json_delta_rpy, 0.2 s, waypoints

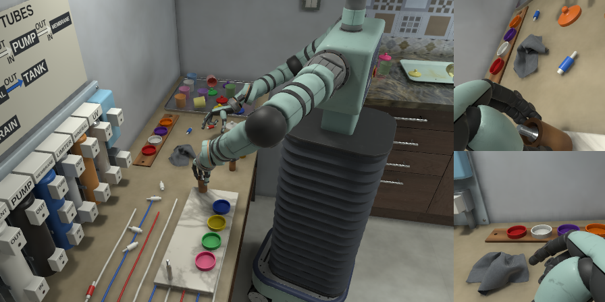R 433 112 951, -8 78 -62, 100 10 0, 47, tips 13 -2 104, 13 80 105, 5 37 62. L 332 383 932, 0 0 -100, -87 50 0, 25, tips 12 -20 104, 20 -57 105, 6 -58 105. Base. Camera -149 1184 1727, 35 -73 -59, -90 -44 0

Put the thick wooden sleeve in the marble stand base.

{"right": {"position": {"x": -0.1, "y": -0.3, "z": 0.0}, "rotation": {"roll": 0.0, "pitch": -0.1, "yaw": 0.0}, "thumb": {"thumb_x": 0.2, "thumb_y": 0.2, "thumb_z": 0.1}, "index": {"index_x": -0.4, "index_y": 0.6, "index_z": 0.0}, "middle": {"middle_x": 0.0, "middle_y": 0.2, "middle_z": -0.3}}, "left": {"position": {"x": 0.6, "y": 0.4, "z": -5.4}, "rotation": {"roll": 0.1, "pitch": -0.1, "yaw": 0.0}, "grip": 0.12, "thumb": {"thumb_x": 1.1, "thumb_y": -12.4, "thumb_z": -2.8}, "index": {"index_x": -1.0, "index_y": 6.0, "index_z": -1.6}, "middle": {"middle_x": -0.2, "middle_y": 5.4, "middle_z": -1.7}}}
